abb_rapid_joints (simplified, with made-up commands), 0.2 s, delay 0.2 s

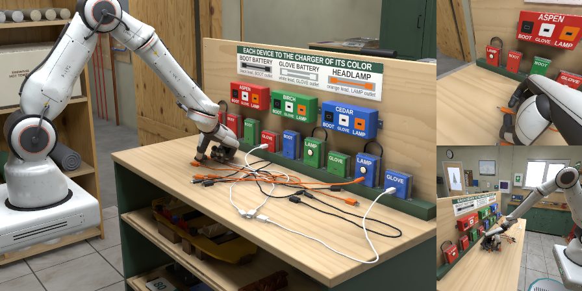R joints 8 28 113 -87 -36 109, 662 84 -2, -5 44 -89, 99 14 1, 8, tips 25 45 155, 25 87 157, 9 62 105, -15 57 94, -31 56 85. Torso joints 517. Base. Camera -276 -1300 570, 55 78 -30, 81 -58 -2
MoveAbsJ [7.9,28.5,113.2,-86.5,-35.7,108.8], v10, fine, tool0;
g_MoveTo 7.7;
Set_thumb [25.0,45.5,154.7];
Set_index [25.4,87.1,156.6];
Set_middle [9.0,61.9,105.4];
Set_ring [-14.6,57.0,93.7];
Set_little [-30.7,55.7,84.7];
Set_torso [516.6];
Set_base [0.0,0.0,0.0];

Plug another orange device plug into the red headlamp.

MoveAbsJ [7.9,28.8,113.2,-86.0,-35.7,108.1], v10, fine, tool0;
g_MoveTo 0.7;
Set_thumb [24.5,50.7,154.4];
Set_index [25.4,82.1,156.6];
Set_middle [8.9,62.0,105.9];
Set_ring [-14.3,57.0,93.9];
Set_little [-29.7,55.6,84.7];
Set_base [0.0,-0.1,0.0];
